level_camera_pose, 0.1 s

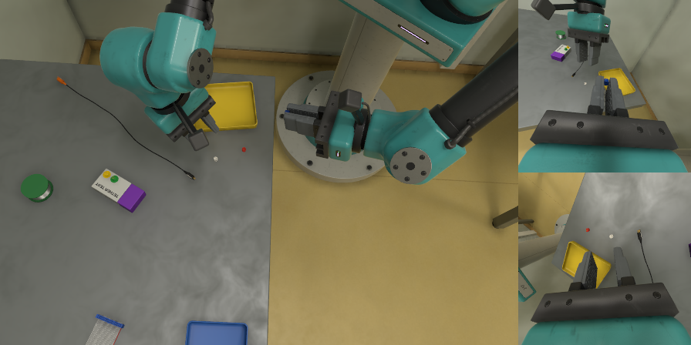R -72 634 357, 38 92 -7, -70 24 -67, 30. L 85 567 348, -92 22 33, 33 -2 94, 7. Camera 1533, 5 91 40, 100 -5 0
R482658339538592493430524433030 L521642337408522533533498594007

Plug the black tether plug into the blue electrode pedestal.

R480663337527596493431514429030 L523643338413531537535486593000
